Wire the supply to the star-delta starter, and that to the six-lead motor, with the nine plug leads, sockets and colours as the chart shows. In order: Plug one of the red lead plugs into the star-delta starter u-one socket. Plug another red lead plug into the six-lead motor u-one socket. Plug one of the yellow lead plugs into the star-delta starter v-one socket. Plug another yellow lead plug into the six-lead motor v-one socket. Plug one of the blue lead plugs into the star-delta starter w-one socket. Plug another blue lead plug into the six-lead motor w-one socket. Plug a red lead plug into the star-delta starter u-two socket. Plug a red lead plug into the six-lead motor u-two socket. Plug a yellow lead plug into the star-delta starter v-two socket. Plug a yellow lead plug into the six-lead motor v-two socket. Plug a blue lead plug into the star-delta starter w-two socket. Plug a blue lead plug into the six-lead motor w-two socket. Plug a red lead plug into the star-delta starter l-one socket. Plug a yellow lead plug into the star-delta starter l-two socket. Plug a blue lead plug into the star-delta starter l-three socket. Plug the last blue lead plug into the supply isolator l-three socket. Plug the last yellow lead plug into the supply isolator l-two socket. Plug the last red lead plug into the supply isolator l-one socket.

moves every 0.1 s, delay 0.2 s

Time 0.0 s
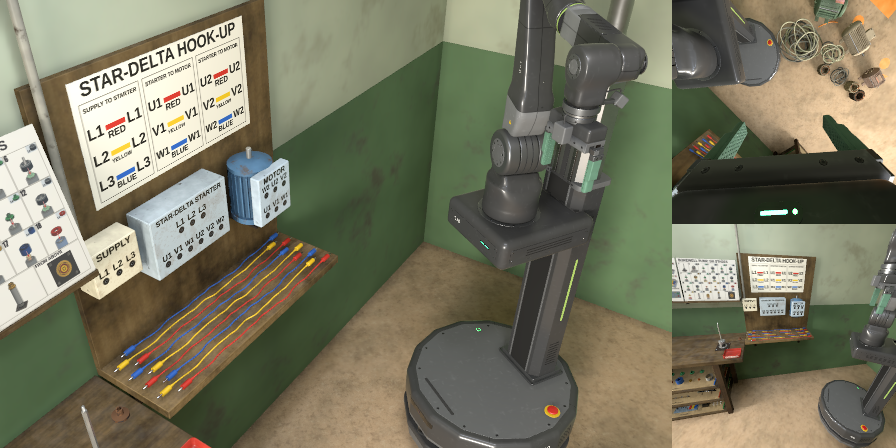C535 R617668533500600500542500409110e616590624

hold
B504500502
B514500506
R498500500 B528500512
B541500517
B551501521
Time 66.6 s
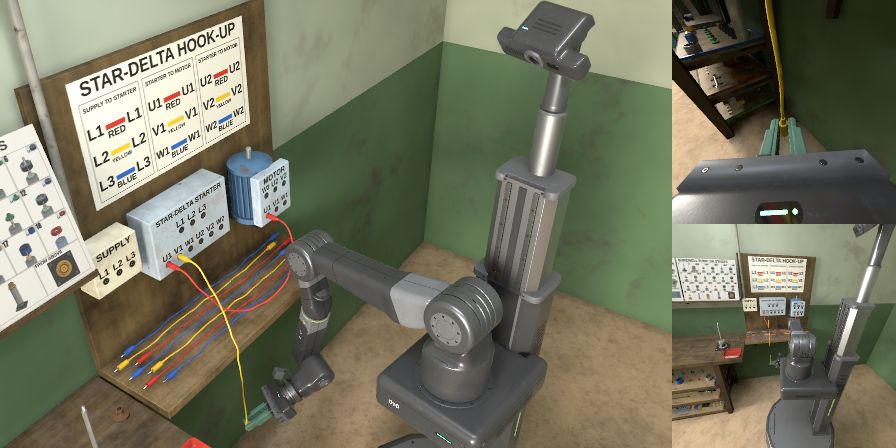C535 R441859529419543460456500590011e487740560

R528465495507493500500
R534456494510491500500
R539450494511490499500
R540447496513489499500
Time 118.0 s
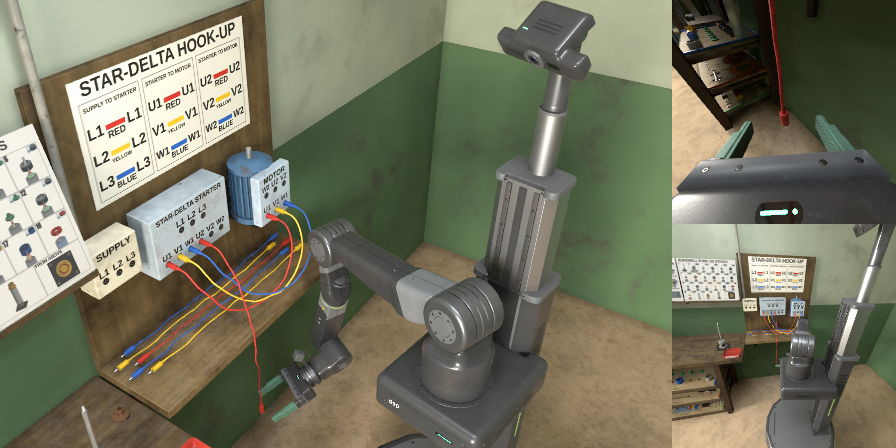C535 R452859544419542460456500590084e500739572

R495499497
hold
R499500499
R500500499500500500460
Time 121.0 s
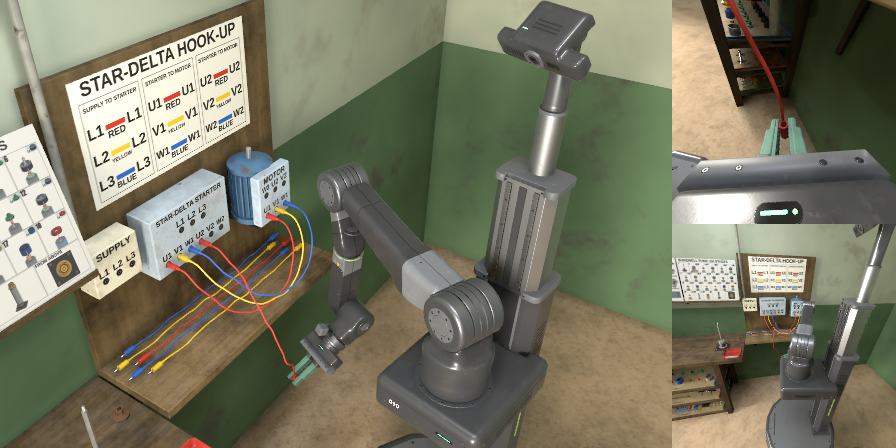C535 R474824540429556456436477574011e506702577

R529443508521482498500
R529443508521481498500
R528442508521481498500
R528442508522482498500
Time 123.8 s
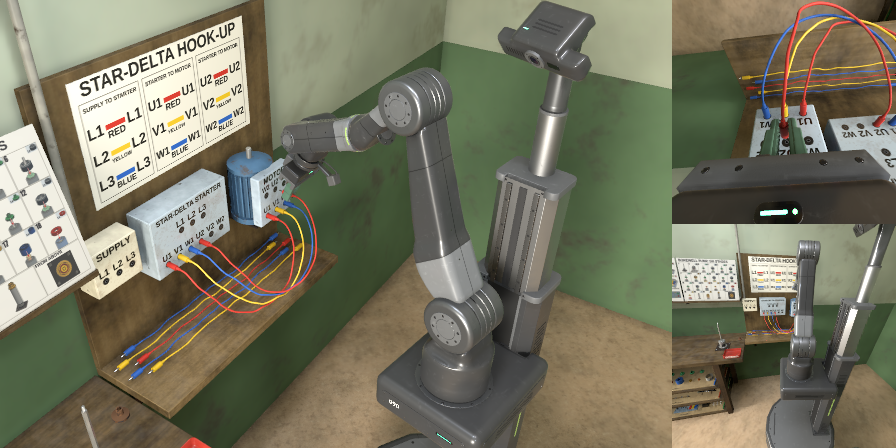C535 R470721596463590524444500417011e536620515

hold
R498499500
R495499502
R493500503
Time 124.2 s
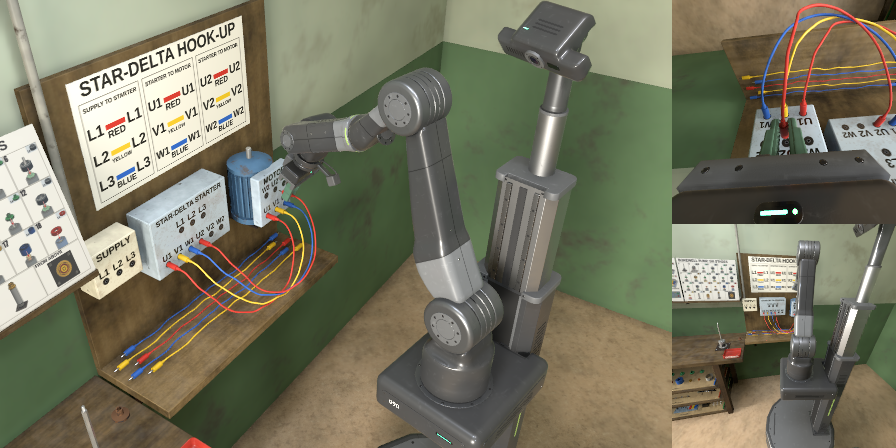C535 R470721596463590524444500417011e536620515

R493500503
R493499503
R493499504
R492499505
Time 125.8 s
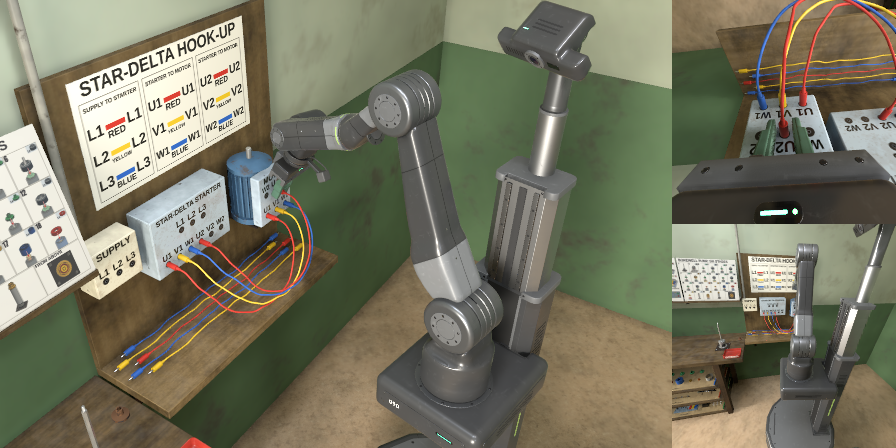C535 R464721600463590524444500417019e532622519

R505489495
R505483488
R504477480
R500474468
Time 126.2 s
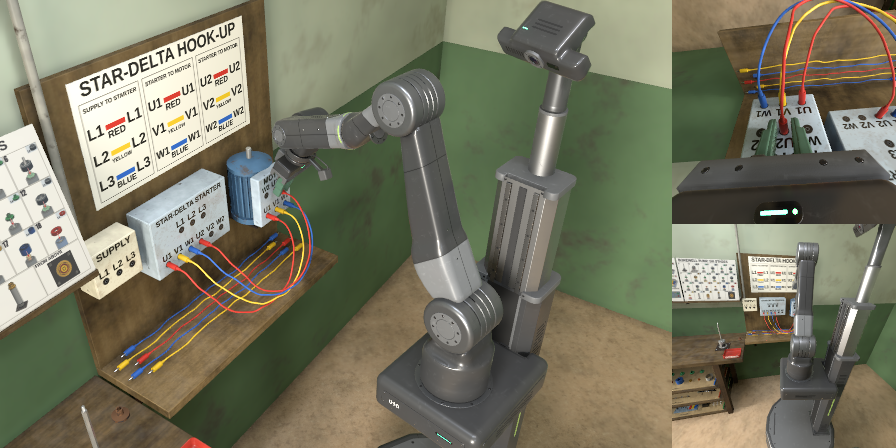C535 R466718598463590525444500417019e533621517

R496475457500499500540
R489480448500498500540
R483487443500497499540
R477495442500495499540
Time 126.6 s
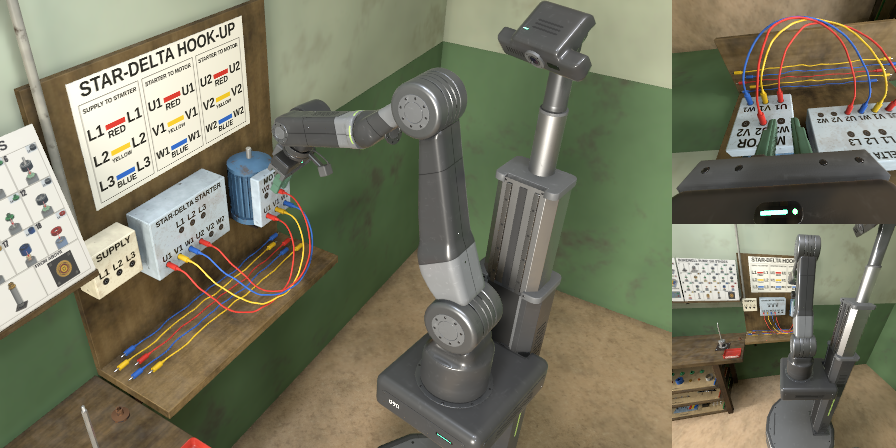C535 R465707583463590525445500416019e541616506

R474501443499493500540
R472506443499491500540
R471508443499490499540
R471508443499490499540
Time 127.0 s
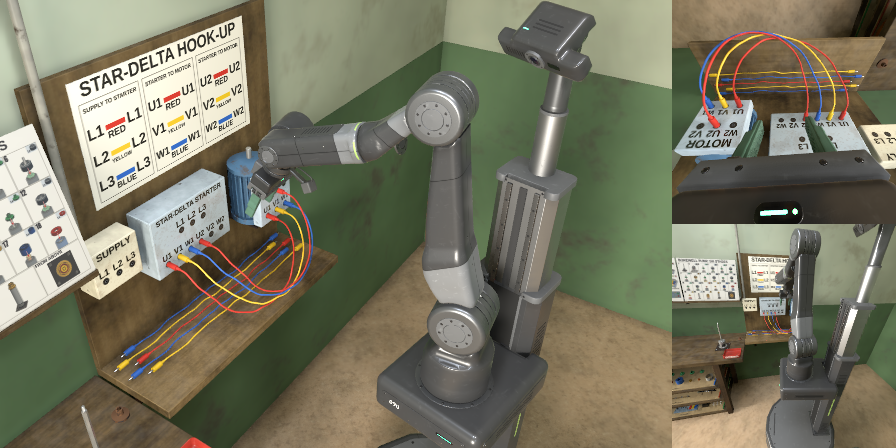C535 R455706558462590521452501412059e545614497

R471509443499489500527
R471509443499489500500
R470509443499490499500
R470510444499490499500
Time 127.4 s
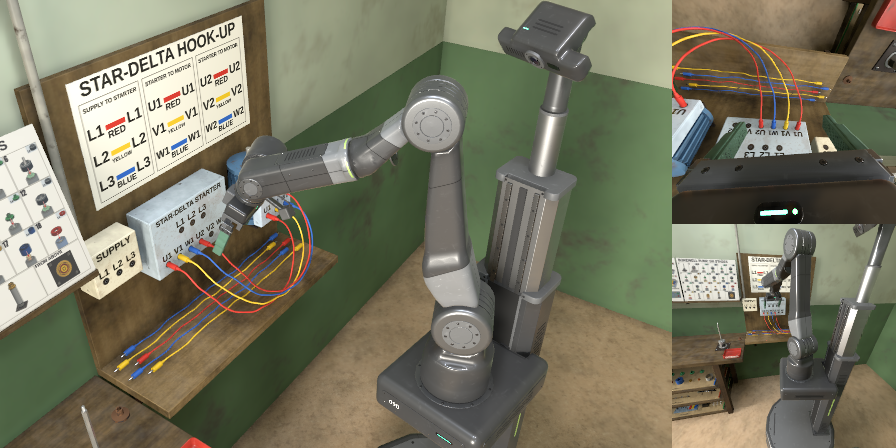C535 R442710534460591515466501406109e542615493

R470513446499489500500
R470519453499487500500
R471528462499486500500
R471540473500484500500
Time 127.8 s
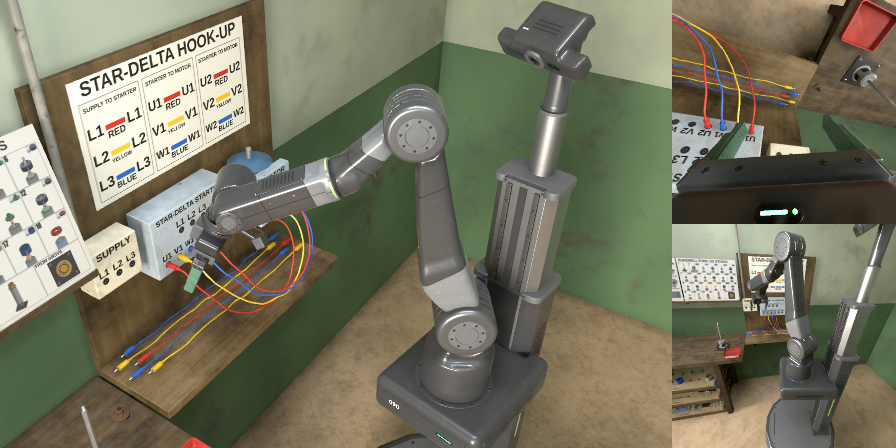C535 R429715510460591508481501402109e533617488

R472549482500482500500
R472554487499481500500
R473556491499480501500
R476557497500479501500
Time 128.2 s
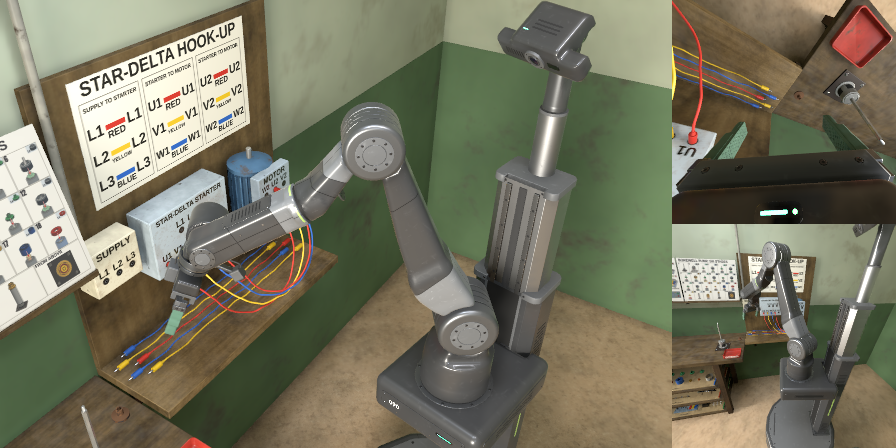C535 R416733499460592498506501400109e516623486

R481556504500479500500
R488556514500478499500
R494555522500477499500
R498550524500479499500
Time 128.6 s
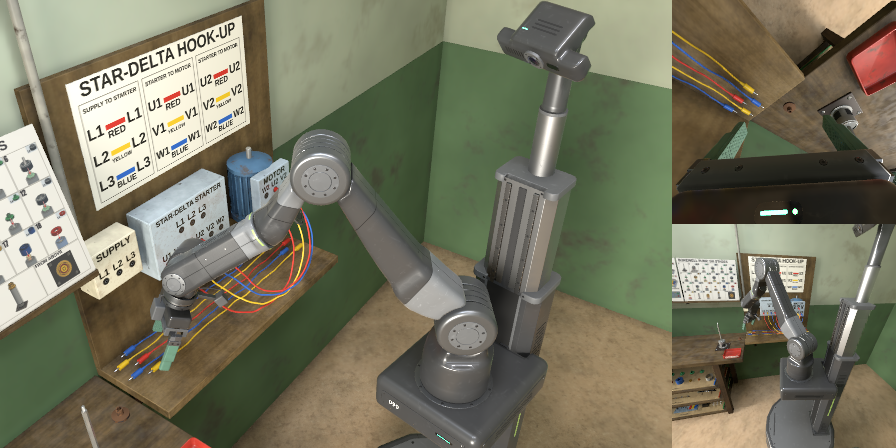C535 R406758498463592486537500407109e495637488

R500542522501482499500
R501529517501486500500
R501517511500491500500
R501507505
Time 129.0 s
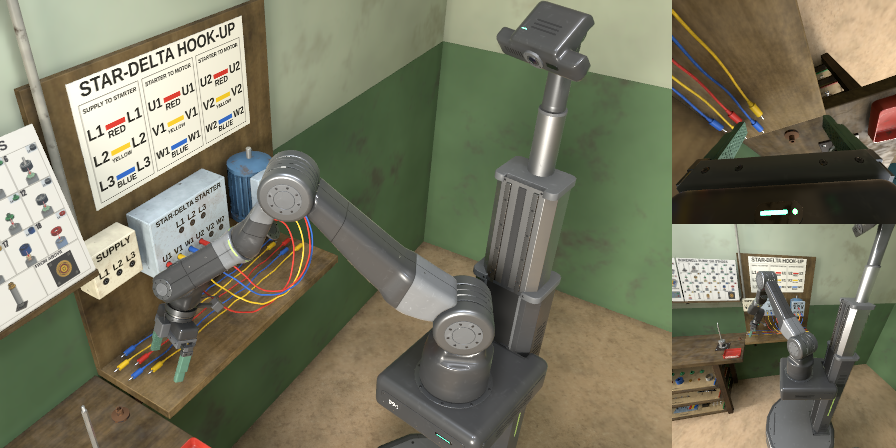C535 R405779508471593477563500422109e481652498

R501502501
hold
hold
hold
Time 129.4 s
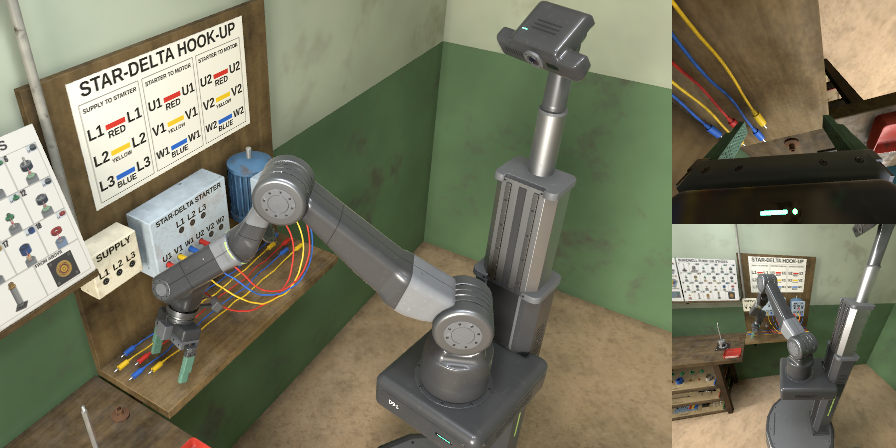C535 R405782510472593475567500426109e478656501

hold
R501499501
R502499501
hold
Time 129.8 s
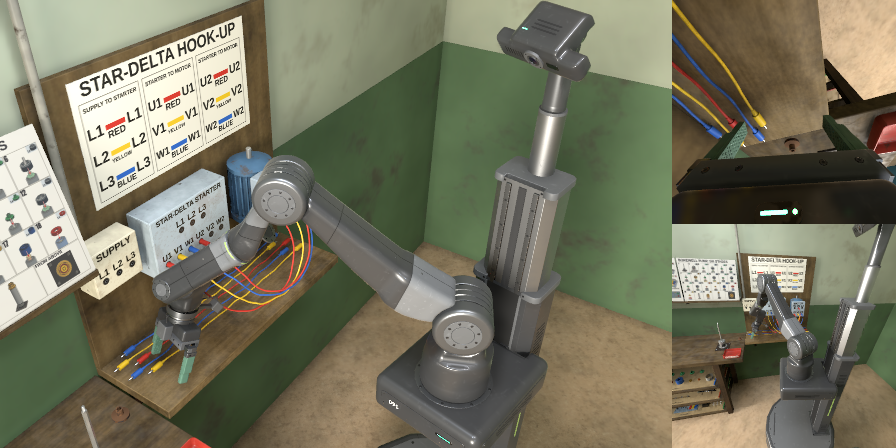C535 R405782510472593475567500426109e478656501

hold
hold
R501505499
R501510498
R501513498
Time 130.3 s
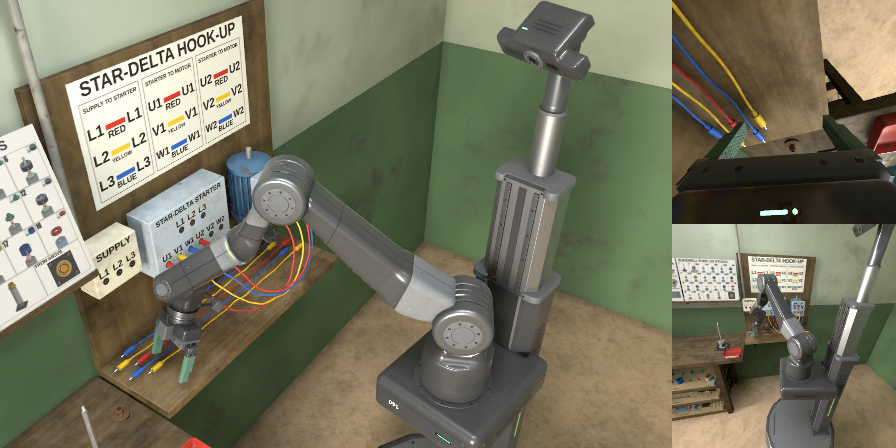C535 R405782510472593475567500426109e478656501

R500511499
R501508500
R501504500
hold
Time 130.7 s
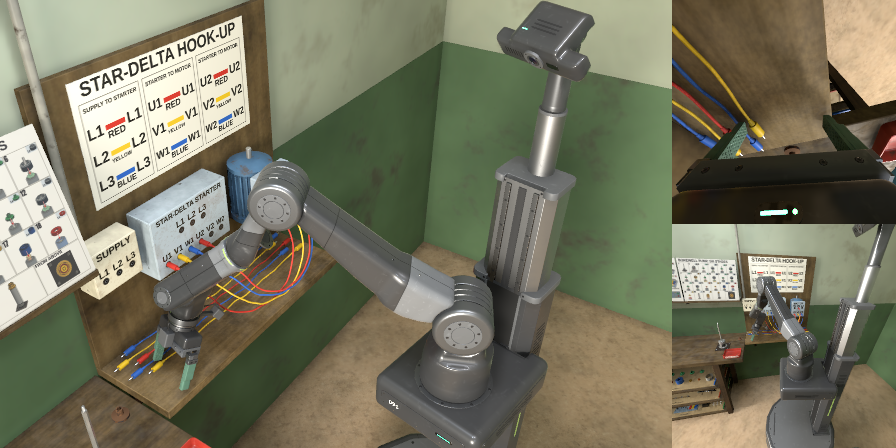C535 R405788509472593475567500426109e476660501

hold
R501499500500501500460
R501499500500501500460
R501499500500500500460
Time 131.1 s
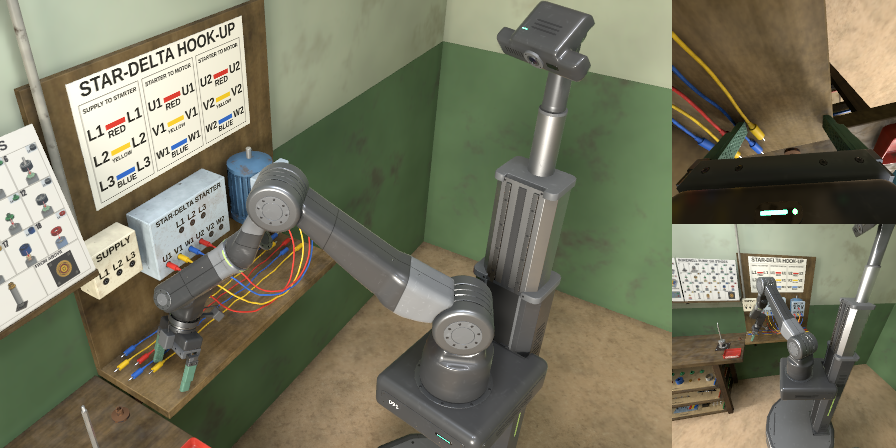C535 R405788509472593475567500426109e475660501

hold
R501499500500500500460
R501499500500500500460
R501499500500500501460
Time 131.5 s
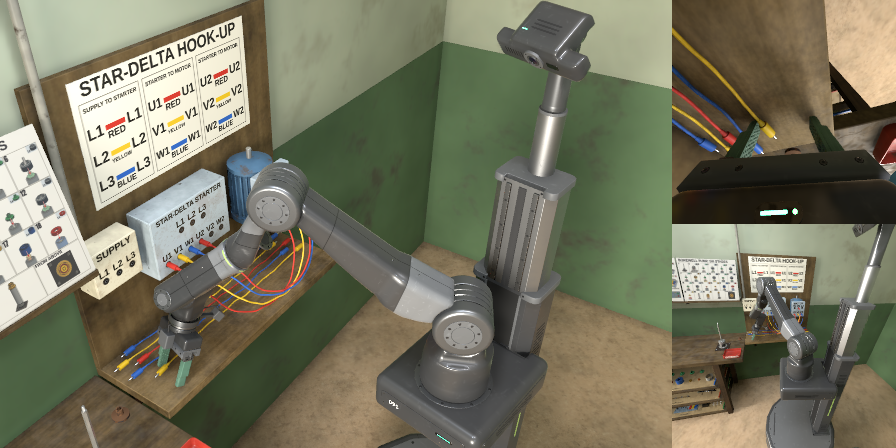C535 R405788509472593475566500425069e475660501

R501499500500500501460
R501499500500500500460
hold
R501499499500500500460
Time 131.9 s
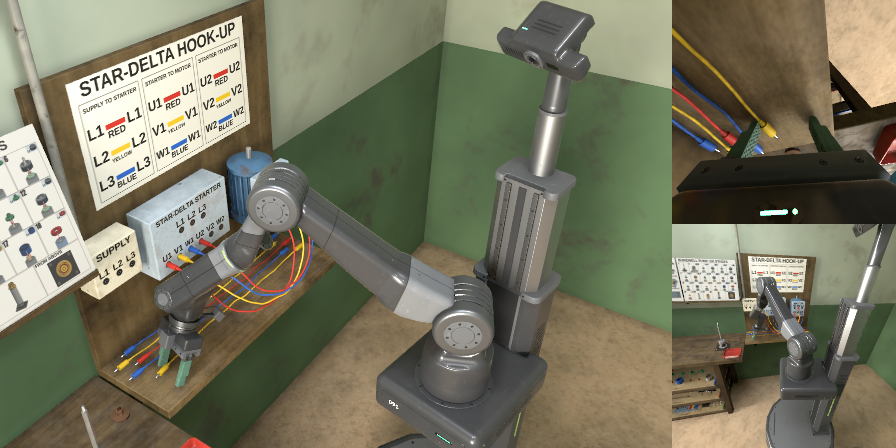C535 R405788509472593475566500425069e475660501

R501499499500500500460
R501499500500500500470
hold
hold
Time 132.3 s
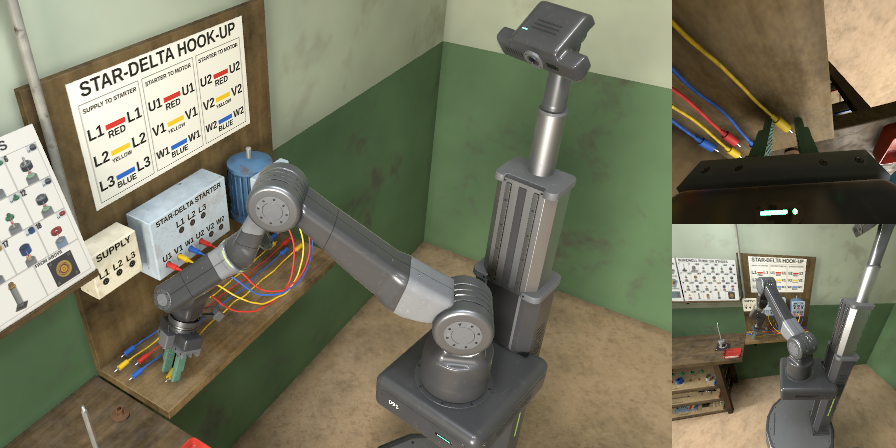C535 R405788509472593475566500425029e475660501

hold
hold
hold
R502494497500503500500
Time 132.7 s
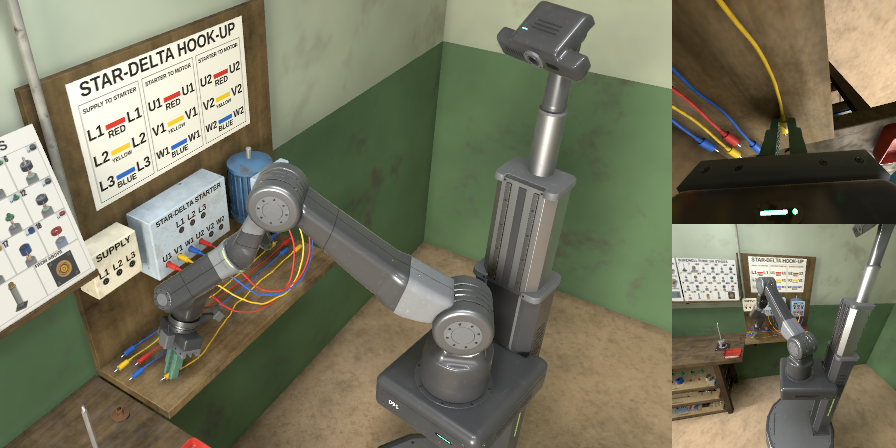C535 R405788509472593475566500425011e475660501

R504487493500507500500
R507477488501512500500
R509467486500516500500
R510454486500519501500
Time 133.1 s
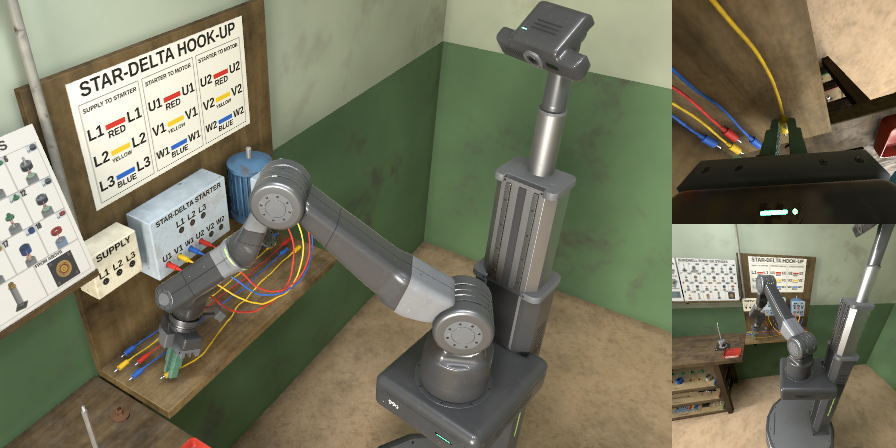C535 R406785507470593477561500420011e477658500

R511444488500520501500
R510436492500519501500
R509432498500517502500
R509429502499515502500
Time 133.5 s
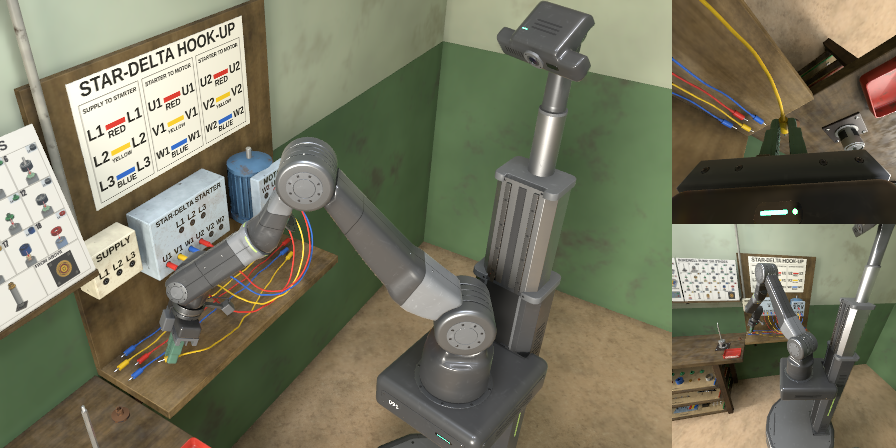C535 R410764502464592487536501407011e489643492

R509427503499515502500
R508427503500515502500
R509427502500515503500
R512429501500515503500
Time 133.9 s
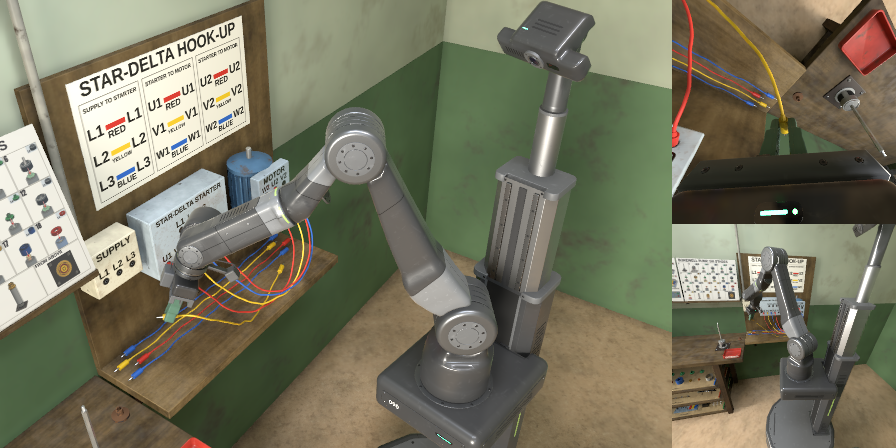C535 R414732502459591495513500401011e509627488

R515430498500516503500
R519432494500518503500
R523435492500520503500
R527439496501519502500
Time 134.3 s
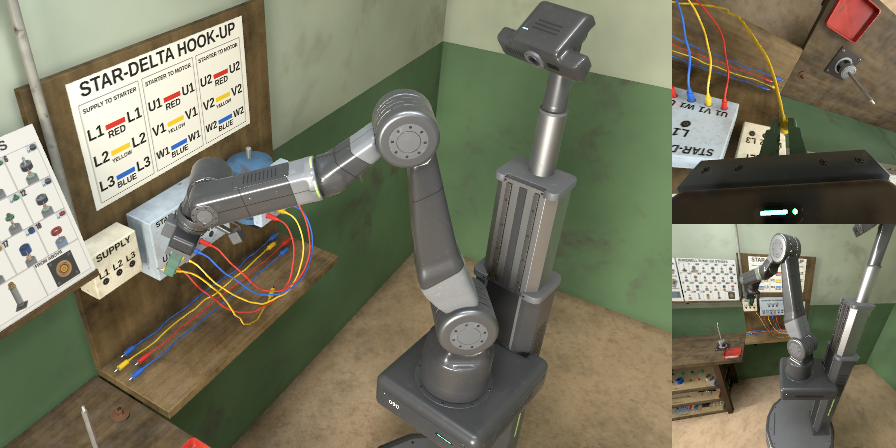C535 R419701502455589506489500401011e529618486

R529442504501517502500
R530447517500513502500
R530451529500510501500
R529453539500508500500
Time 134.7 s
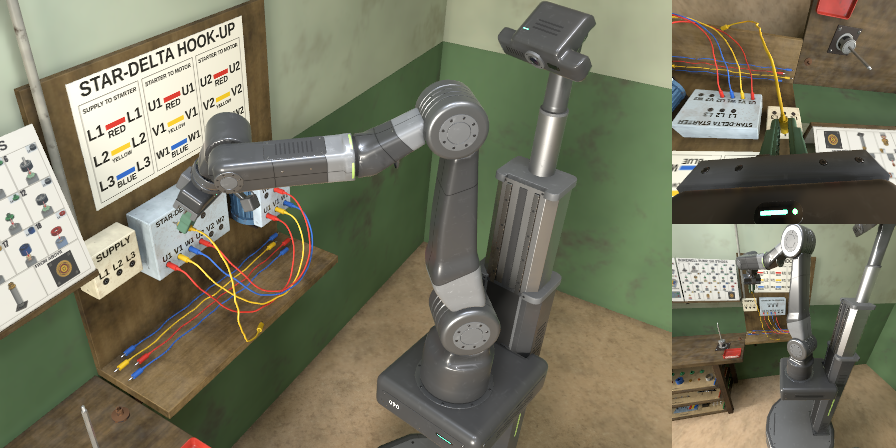C535 R431675502454587519462500407011e547614485

R529456544500507500500
R527466544500505500500
R525479540501504499500
R520501533500504498500
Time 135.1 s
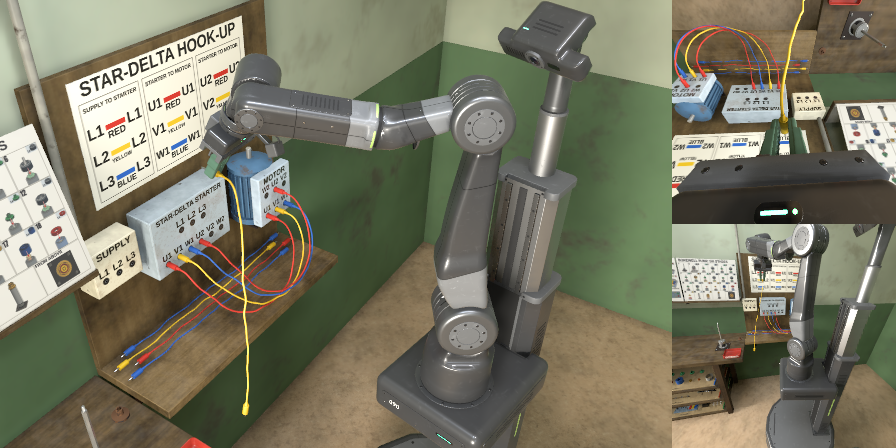C535 R443655520456587523452499412011e558612487

R516523526499503497500
R512545519499502497500
R510559514498502496500
R509565512498502496500
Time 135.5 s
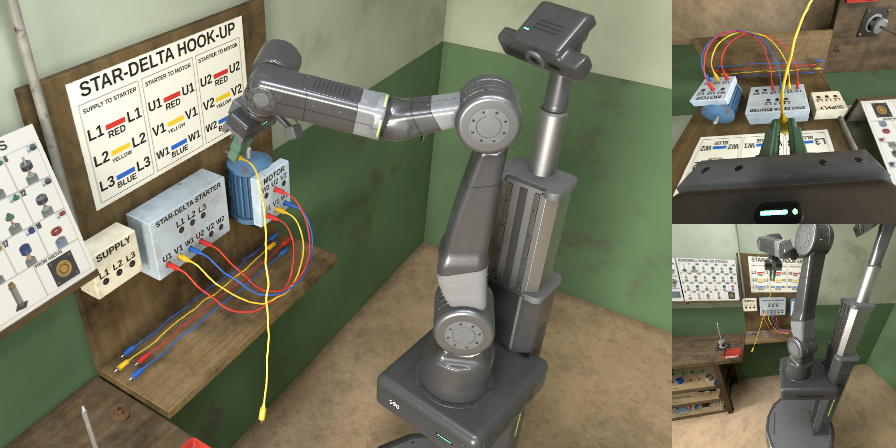C535 R452659533460588524448500415011e562612488

R507565512498501496500
R503561515498501497500
R497556518498501498500
R489551522499500498500
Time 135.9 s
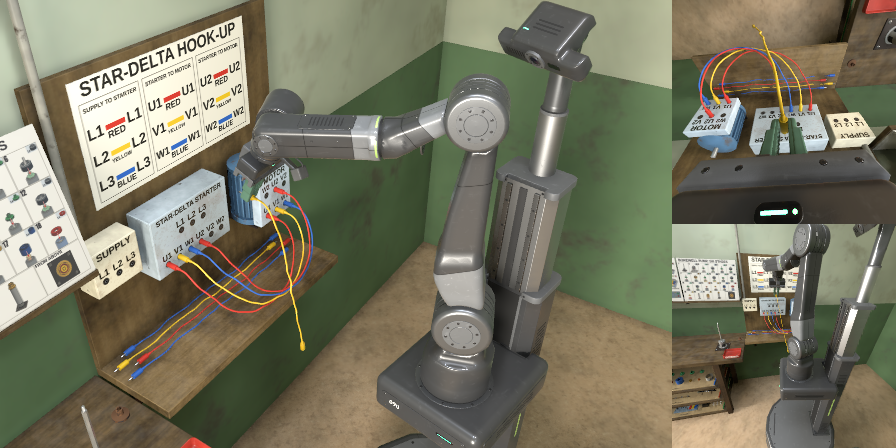C535 R455687539466591522446500416011e558612489

R484547526
R480544529500501499500
R478541529
R478539528500500500500
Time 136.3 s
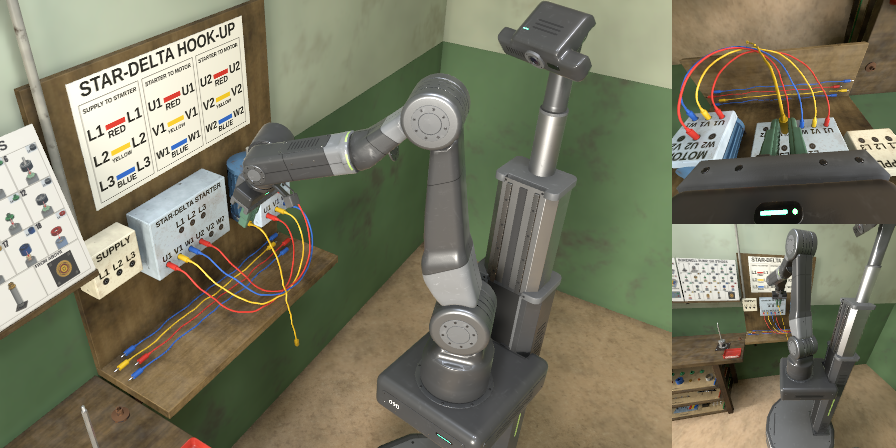C535 R449710550468593521445500416011e542615495

R479536526
R480530523
R481523519
R484514513
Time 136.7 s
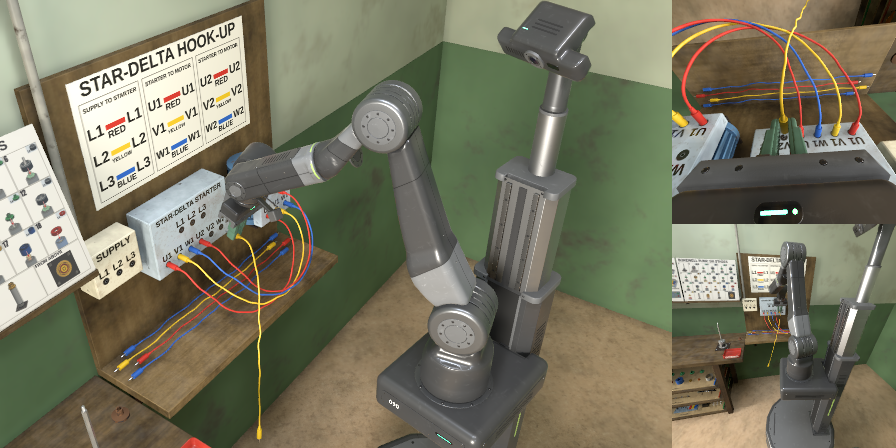C535 R439727562469593520445500416011e523622504

R488508509500500500500
R493504505
R495502503
R498500501
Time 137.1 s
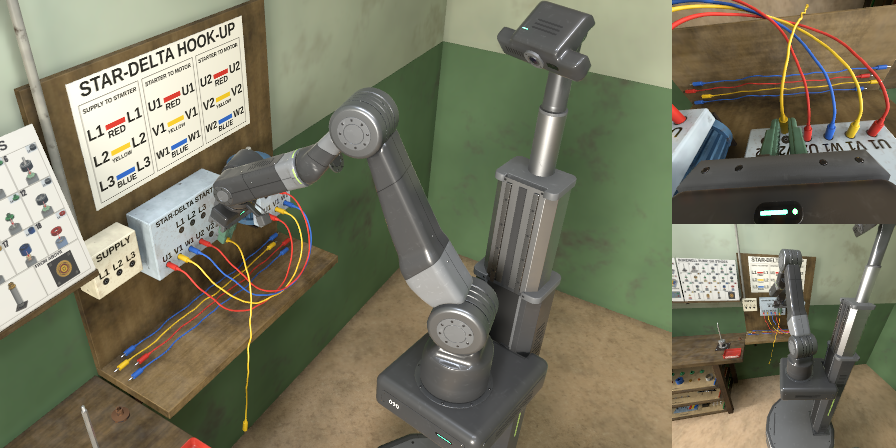C535 R433733568469593520445500416011e514627510

hold
hold
R498499500501500501500
R496499502501500502500
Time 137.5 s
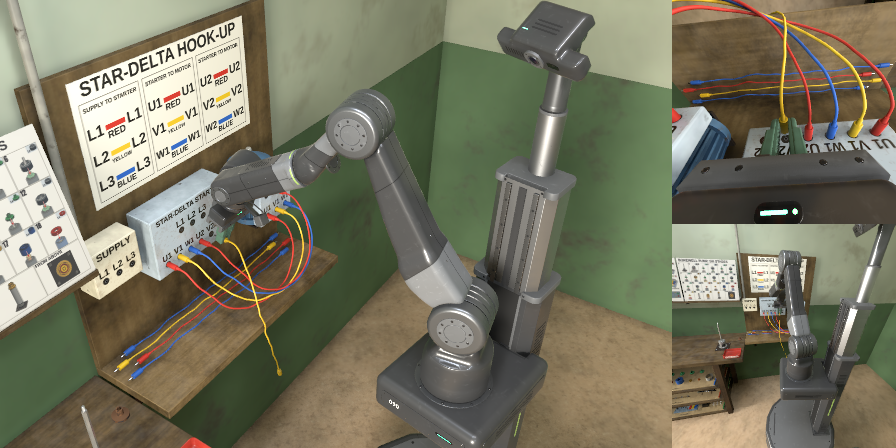C535 R432734569469593521445500416011e512628511

R495500503
R494500504
R493499504
R494499504
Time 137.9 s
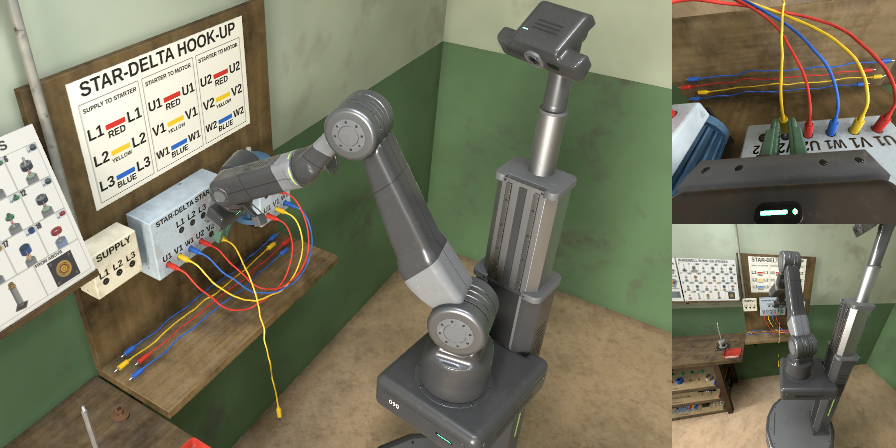C535 R430734570467592521445500416011e512629511

R492499505
R492499505
R491499506
R492499505
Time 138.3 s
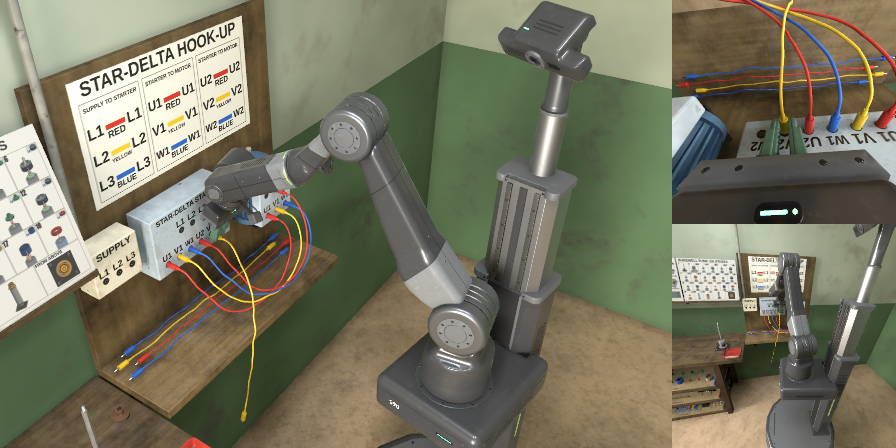C535 R427734571468593521445500416011e509630512

hold
hold
hold
hold
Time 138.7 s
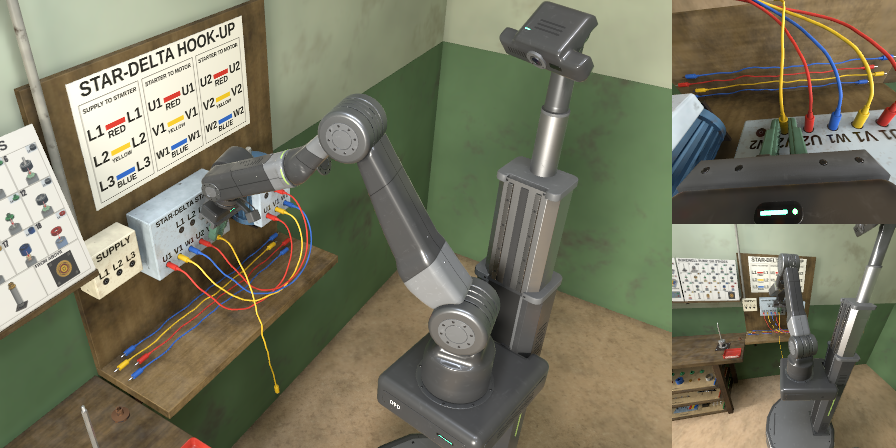C535 R427734572469593520445500417011e508632513

hold
R496499502
R499499501502500503514
R499499500502500502508
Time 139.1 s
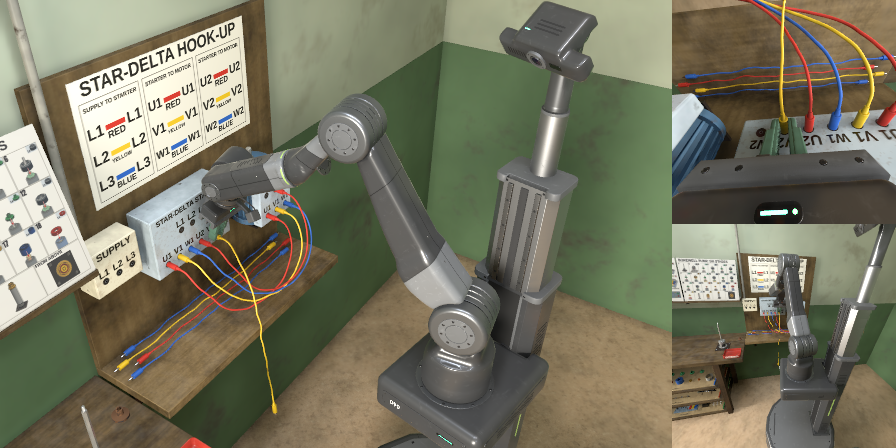C535 R427734572469593520445500417011e508632513

hold
hold
R501499499500500501500
hold
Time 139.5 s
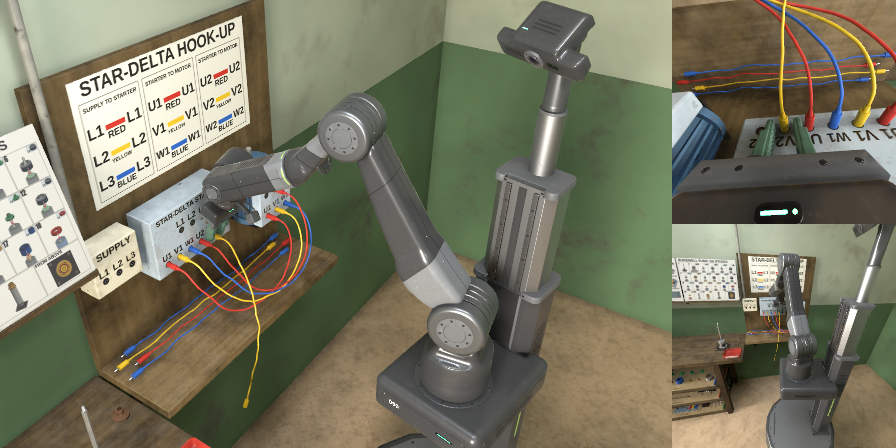C535 R426734572468592521445500417019e509631513

R502498499
R503494498
R505489497
R513484493499502500500
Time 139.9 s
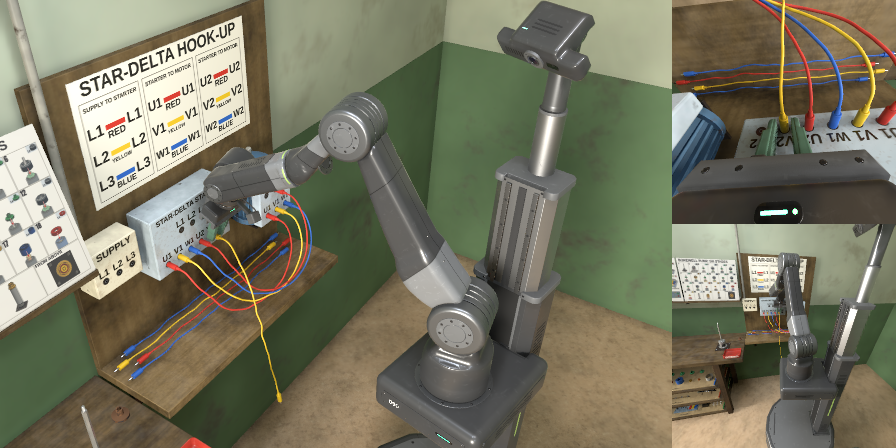C535 R427733572467592521445500417019e509631513

R523482489496504500511
R536483484493506501500
R547487480490508501500
R555494478487511500500
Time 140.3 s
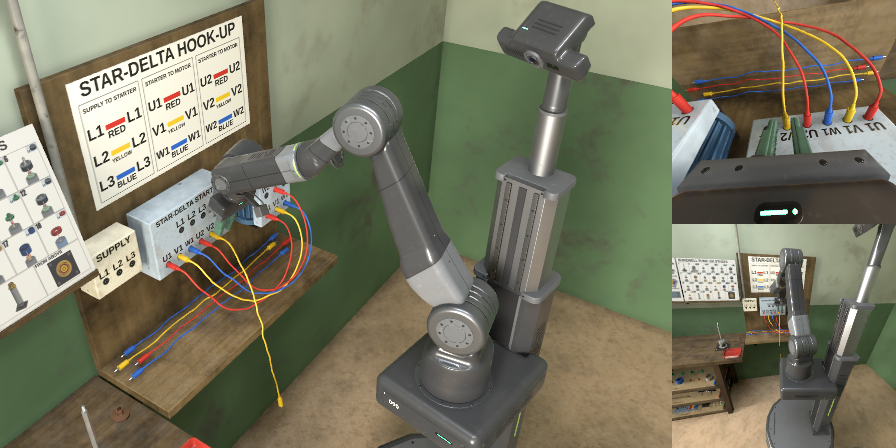C535 R434727568468593519442496419019e516626510

R558501478485513500500
R555510479483515501500
R551518482482516501540
R545526486480517500540
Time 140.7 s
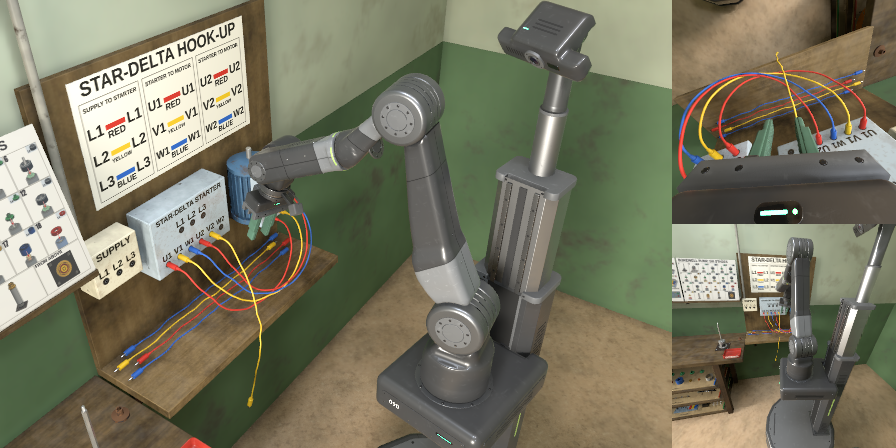C535 R458725559468595506429480433030e532619505

R540532489479519500539
R538536491478519501500
R538537491478519501500
R537537491479519501500
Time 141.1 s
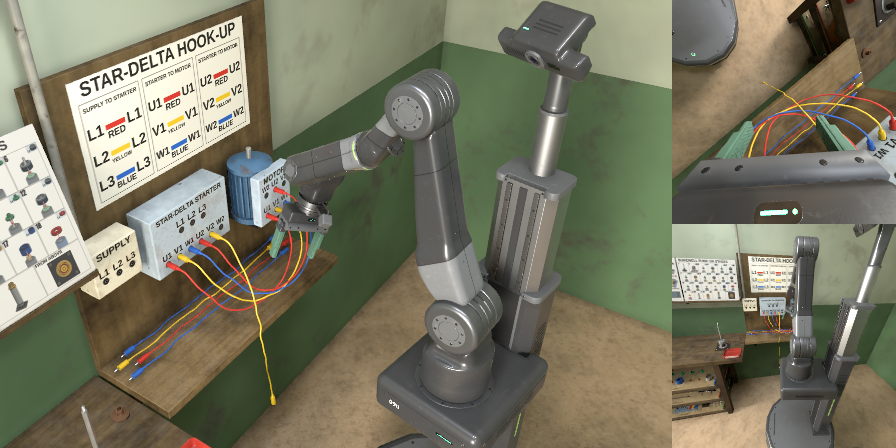C535 R476738554466593486415463463090e538617508

R535537491479519501500
R528541493479519501500
R520546495479518501500
R509553498479517501500
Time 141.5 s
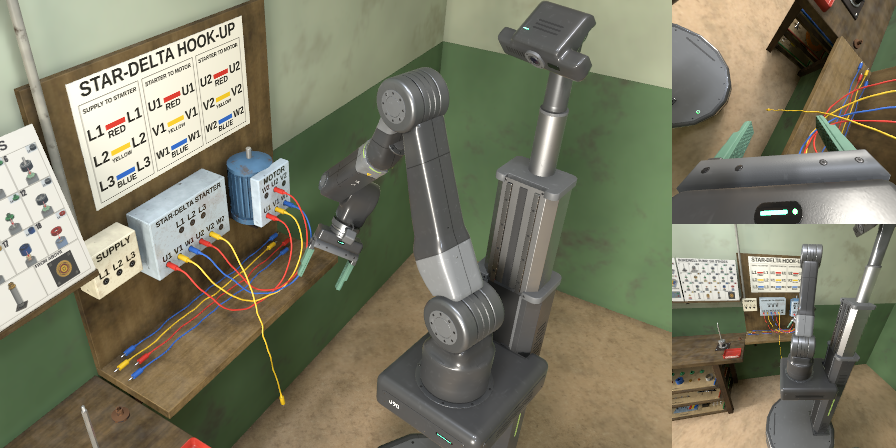C535 R492754550457584468411455503090e536622523

R500558502480518501500
R493562503481518501500
R489564504481517501500
R487565504481517501500
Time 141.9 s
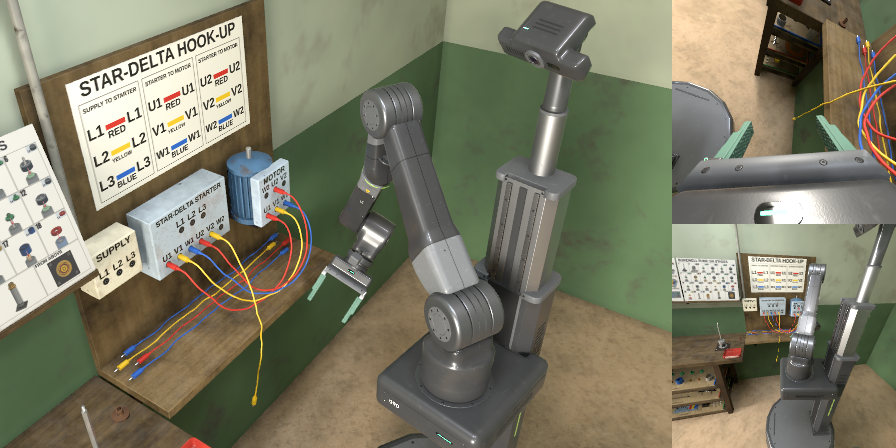C535 R494779551445571457417461540090e529641552

R487564504481517501500
R484563504483517501500
R481563503484515501500
R476561502487513501500
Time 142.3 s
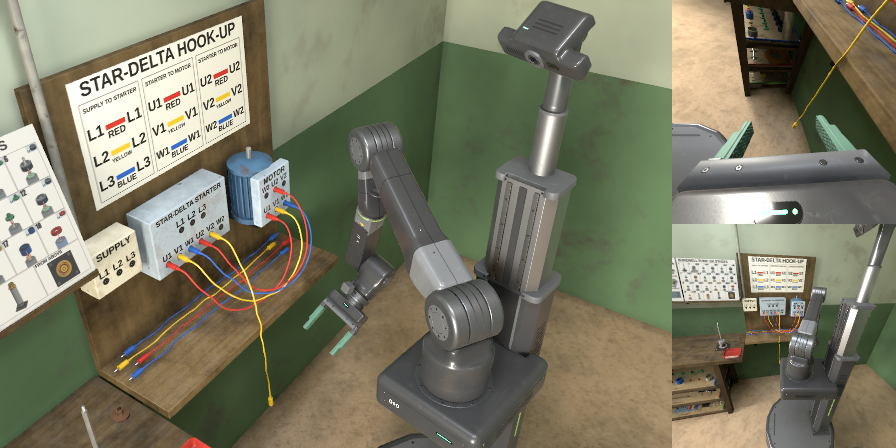C535 R489807553432557453432476569090e523675577

R472559501489511501500
R468557500491509501500
R466555500493507500500
R468549500494506500500
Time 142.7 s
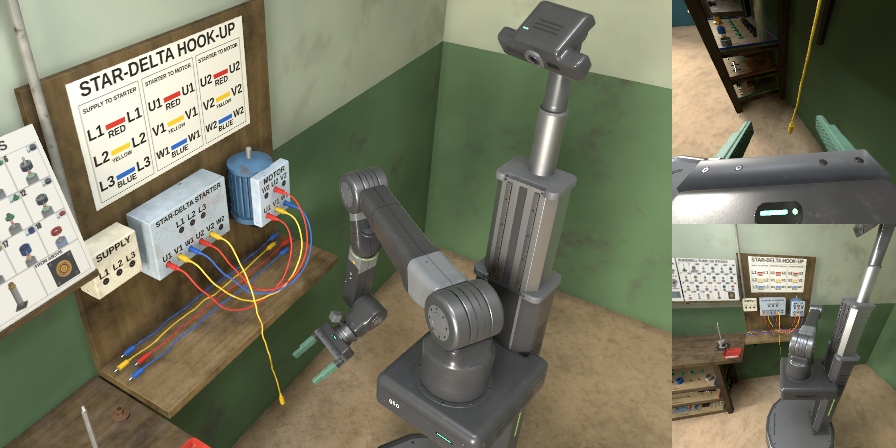C535 R478834554423547456447491584090e518709585

R472542500495505500500
R480530500497504500500
R487518500499502500500
R494507501500501500500
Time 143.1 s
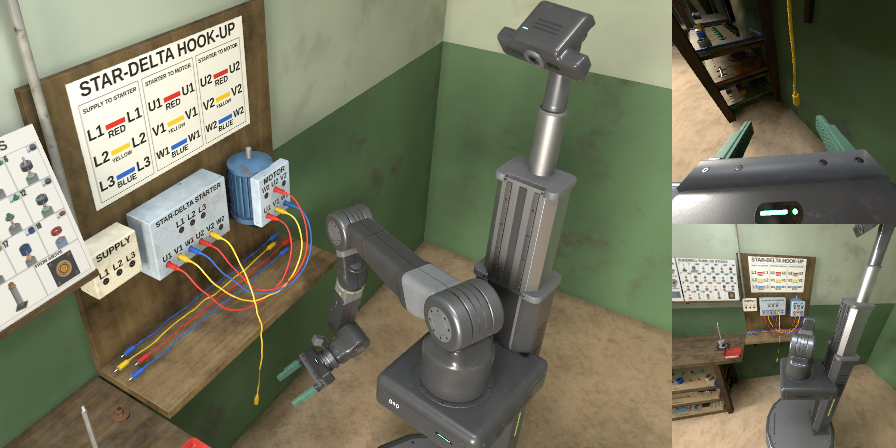C535 R465855553419542459454499589090e511733580

R498501500
R499499500
hold
hold
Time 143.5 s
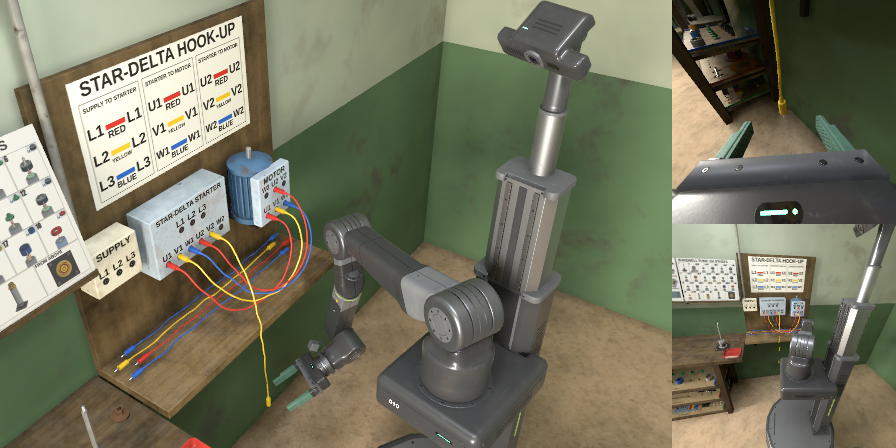C535 R463858554419542459455500589090e509739579

hold
hold
R499500499
hold
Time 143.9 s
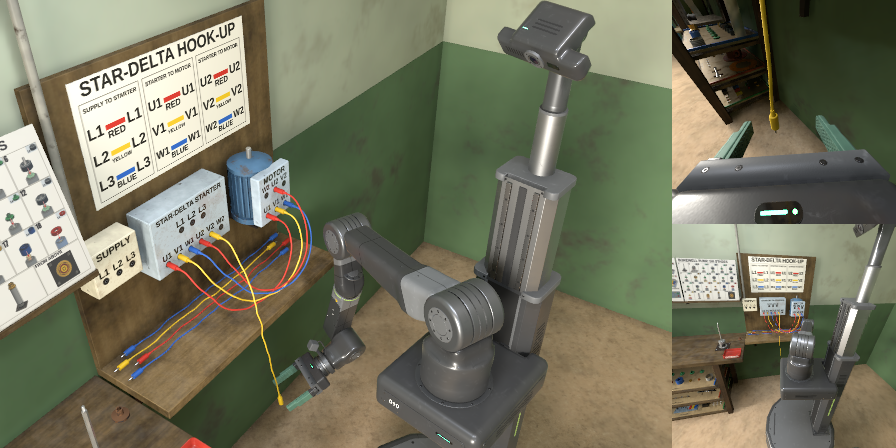C535 R463858554419542460455500589090e509739579

hold
hold
hold
hold
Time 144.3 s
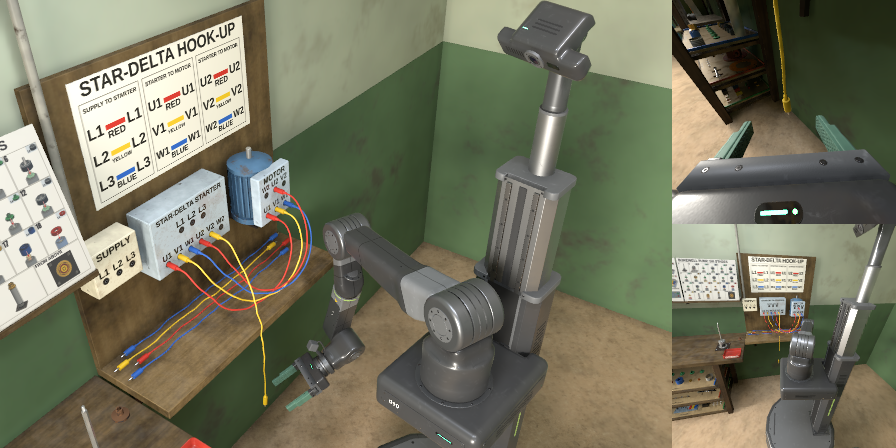C535 R462858554419542459455500589090e509739578

hold
hold
hold
hold
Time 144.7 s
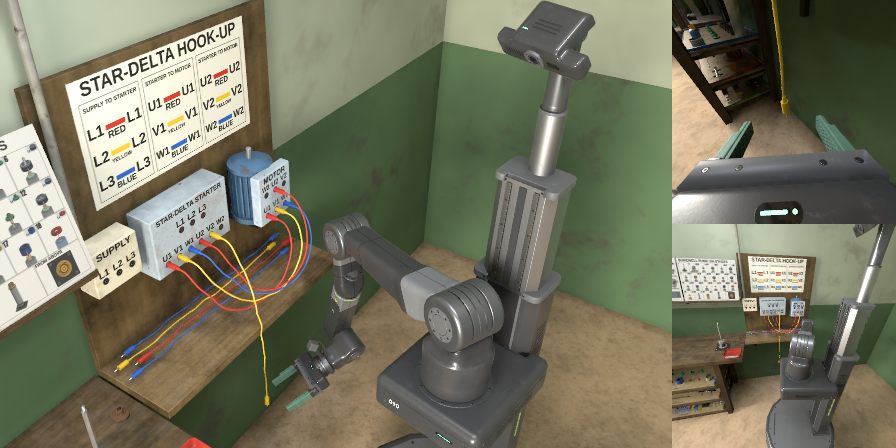C535 R462858554419542459455500589090e509739578

hold
hold
R488500495500500500460
R476500491
